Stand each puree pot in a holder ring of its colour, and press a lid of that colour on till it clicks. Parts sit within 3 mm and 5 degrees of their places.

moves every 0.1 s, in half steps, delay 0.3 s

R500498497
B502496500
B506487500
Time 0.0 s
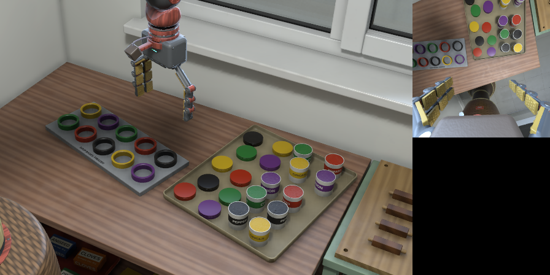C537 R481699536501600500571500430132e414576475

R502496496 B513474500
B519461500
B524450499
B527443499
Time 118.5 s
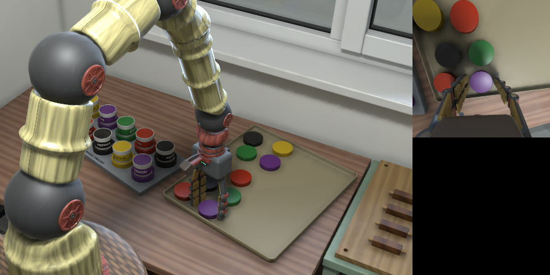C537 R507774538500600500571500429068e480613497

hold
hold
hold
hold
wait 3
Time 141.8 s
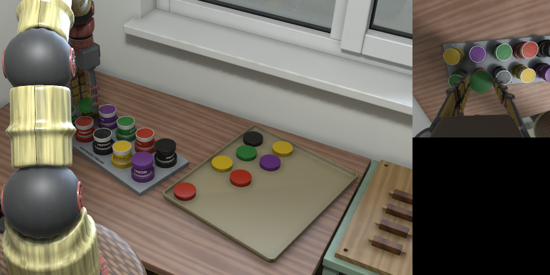C537 R421747612500600499571499429057e428622525

R473530514
R488522504
R496516498
R500506497
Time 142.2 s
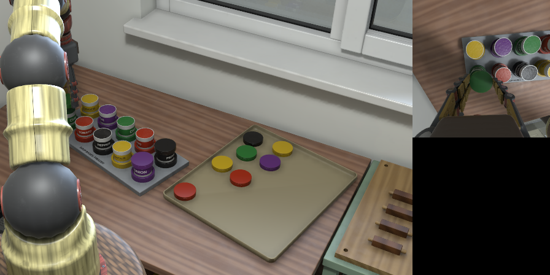C537 R404751623500600499571499429057e420632531

R500502497
hold
hold
hold
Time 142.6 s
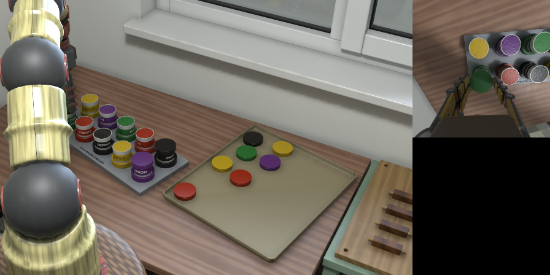C537 R402756624500600500571500429057e419636533

hold
hold
R501496494
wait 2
R500494497
hold
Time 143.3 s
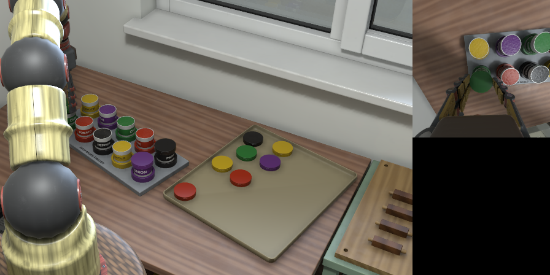C537 R402756624500600500571500429057e419636533

hold
R500500497
R500504497
R502508496501500502500
R502506496
R502504496
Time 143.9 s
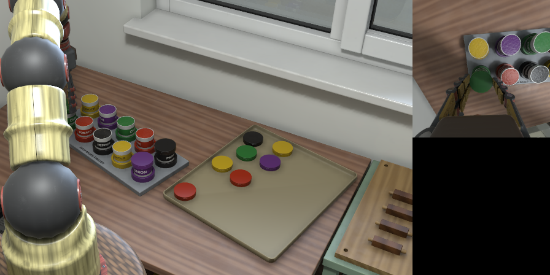C537 R402756624500600500571500429057e419636533

R500502497
hold
hold
hold
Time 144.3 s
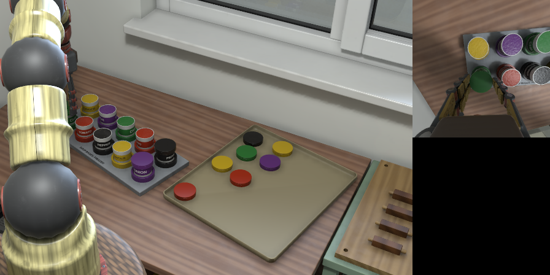C537 R403758624499600501571501429057e419636533

hold
R500502497
R502508496
R501518494
R501522492500500500500
